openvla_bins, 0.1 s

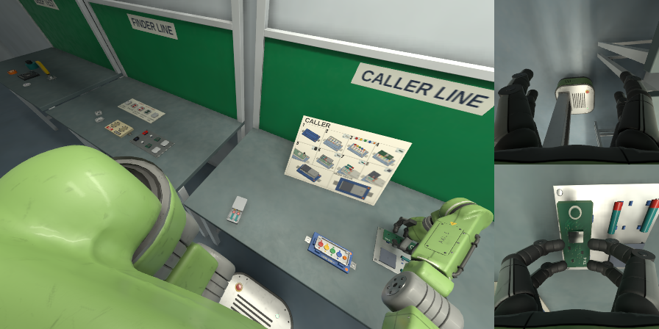R 588 291 688, -4 60 80, -52 67 -53, 30, tips 18 -23 130, 18 23 130, -18 23 130, -18 -23 131. L -493 202 670, 0 62 78, 61 -62 50, 126, tips 18 74 147, 18 -74 147, -18 -74 147, -18 74 147. Base. Camera 746, 0 -62 -78

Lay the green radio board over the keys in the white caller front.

128 129 129 128 128 128 59 128 128 128 128 128 128 128 128 128 128 128 128 128 128 128 128 128 128 255 128 128 128 128 128 128 128 128 128 128 128 128 128 128 128
